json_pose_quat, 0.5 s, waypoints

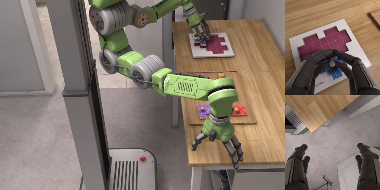R 426 -541 1068, 4 0 -100, 83 -56 3, 126, tips 18 -74 147, 18 74 147, -18 74 147, -18 -74 147. L 514 390 967, 50 -22 -84, -41 -91 -1, 0, tips 18 6 146, 18 -7 146, -18 -13 146, -18 13 146. Base. Camera 231 -1286 1923, -4 78 -63, 100 1 -4
{"right": {"position": [0.426, -0.541, 1.068], "rotation": [0.008, 0.882, 0.471, 0.019], "gripper": 0.126, "thumb": [0.018, -0.074, 0.147], "index": [0.018, 0.074, 0.147], "middle": [-0.018, 0.074, 0.147], "ring": [-0.018, -0.074, 0.147]}, "left": {"position": [0.514, 0.390, 0.967], "rotation": [0.055, 0.938, -0.203, 0.277], "gripper": 0.000, "thumb": [0.018, 0.006, 0.146], "index": [0.018, -0.007, 0.146], "middle": [-0.018, -0.013, 0.146], "ring": [-0.018, 0.013, 0.146]}, "base": [0.000, 0.000, 0.000]}

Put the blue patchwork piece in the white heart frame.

{"left": {"position": [0.515, 0.389, 0.949], "rotation": [0.054, 0.937, -0.203, 0.278], "thumb": [0.018, 0.004, 0.145], "index": [0.018, -0.004, 0.144], "middle": [-0.018, -0.009, 0.145], "ring": [-0.018, 0.009, 0.145]}}
